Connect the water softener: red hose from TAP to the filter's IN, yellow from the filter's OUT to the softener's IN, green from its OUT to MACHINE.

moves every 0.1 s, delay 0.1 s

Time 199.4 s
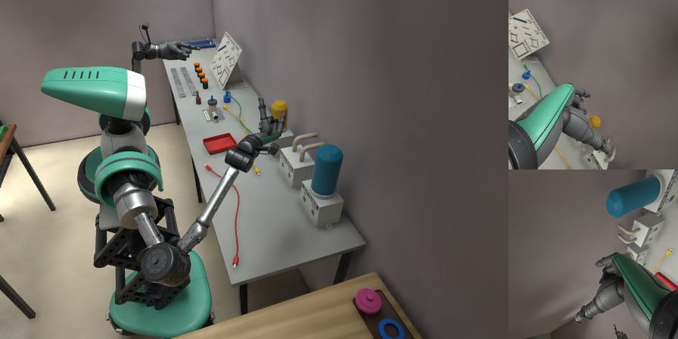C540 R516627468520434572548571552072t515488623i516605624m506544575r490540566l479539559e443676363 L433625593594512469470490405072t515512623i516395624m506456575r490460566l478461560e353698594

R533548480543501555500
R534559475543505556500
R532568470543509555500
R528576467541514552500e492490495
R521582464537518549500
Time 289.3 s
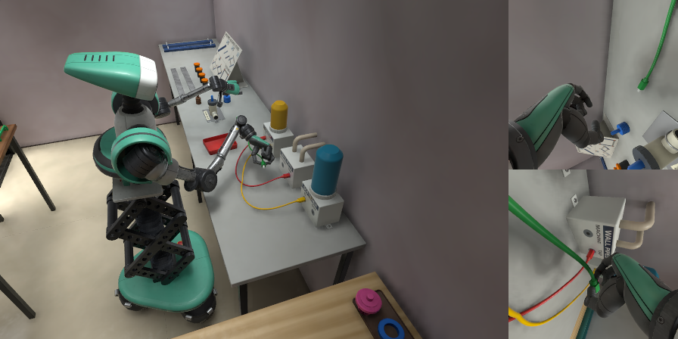C540 R510728527502561421599508509006t518531607i518560608m507545563r490542556l478542551e447718491 L467713667481561577402492482017t517475607i517430608m507456574r490460566l479461559e375710623

hold
hold
hold
hold
hold
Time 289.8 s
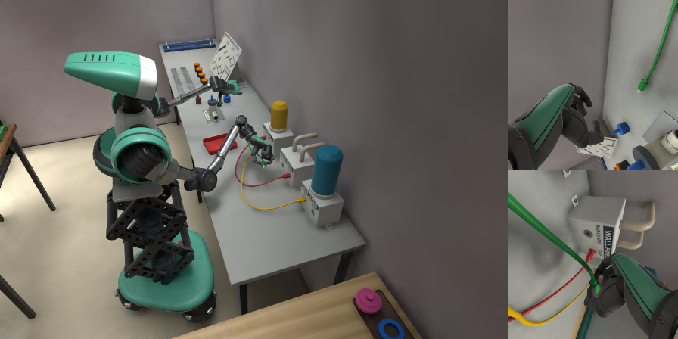C540 R511728527502561421599508509006t518531607i518560608m507545563r490542556l478542551e447718491 L467713666481561577402492482017t517475607i517430608m507456574r490460566l479461559e375710623

L503510500500497500500
Rt501521486i504481489r500501499 L506522500500495500500
L509536501500492500500
L511544501500489500500
L512548500500488500500
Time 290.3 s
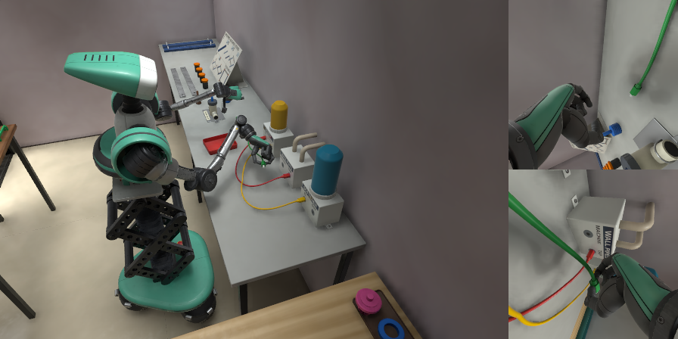C540 R511728527502561421599508509005t518532607i518560609m507545563r490543556l478542551e447718491 L470726666472562574405492470017t517475607i517430608m507456574r490460566l479461559e379714619

L511547499500489500500
L509538499501492499500
L506528499501494499500
L503517499500496500500
L502509499
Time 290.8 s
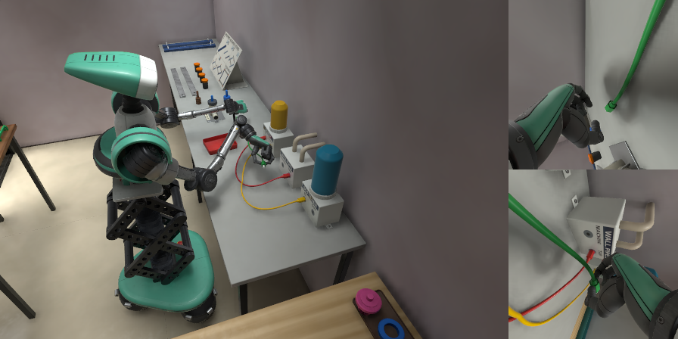C540 R511728527502561421599508509005t518532607i518560609m507545563r490543556l478542551e447718491 L474745666462561569410492457017t517475607i517430608m507456574r490460566l479461559e387719612

L501502500500499500500
hold
Ri504480487 L500500500
hold
hold
